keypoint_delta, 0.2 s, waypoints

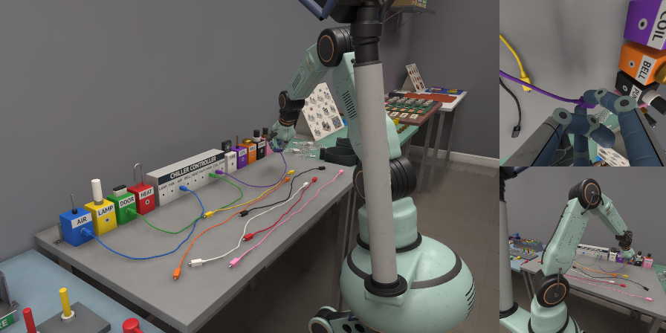R 121 448 1432, -12 88 45, -23 -47 85, 20, tips 0 28 103, 12 3 145, -12 3 145. Base. Camera 1354, 0 34 94, 100 -1 0

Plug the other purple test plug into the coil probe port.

R481501492481493507481507479t500500499i487499494m513498494 B500500500
